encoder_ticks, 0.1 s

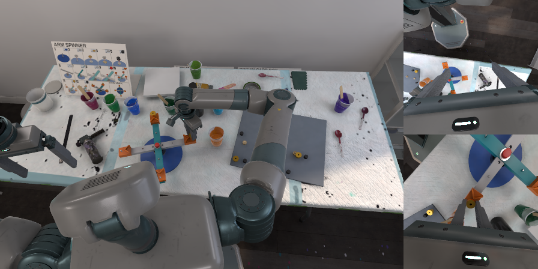R joints 73 34 -83 113 76 -93 141, 534 -132 132, 0 0 -100, 89 45 0, 27. L joints 140 60 -91 137 -42 100 -99, 303 276 485, 0 0 -100, 0 100 0, 128. Torso joints 726. Base. Camera -55 -139 1098, 51 -3 -86, -18 -98 -7
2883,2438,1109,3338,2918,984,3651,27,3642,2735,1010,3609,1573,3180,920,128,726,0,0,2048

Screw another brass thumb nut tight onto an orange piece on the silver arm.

2867,2436,1130,3337,2910,969,3875,0,3642,2735,1010,3609,1573,3181,920,128,726,0,0,2048
